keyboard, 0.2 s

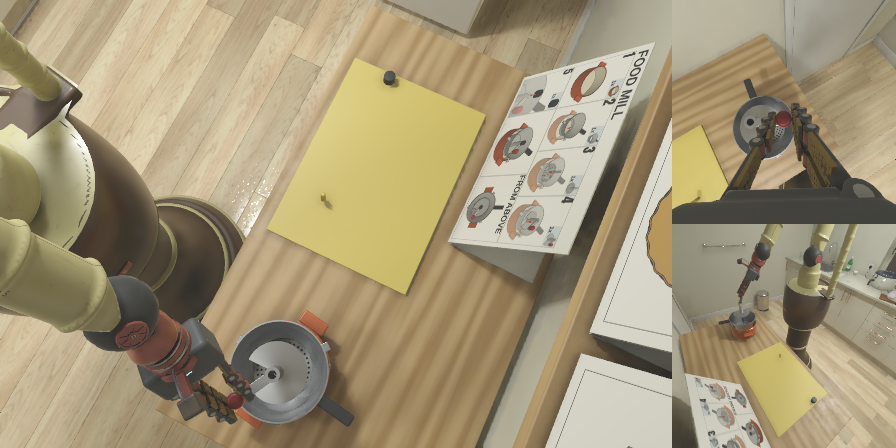R -149 832 -86, 31 86 -41, -81 1 -58, 24. Camera 1988, 0 98 21, 100 0 0

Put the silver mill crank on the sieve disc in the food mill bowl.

> f21 s1 x23
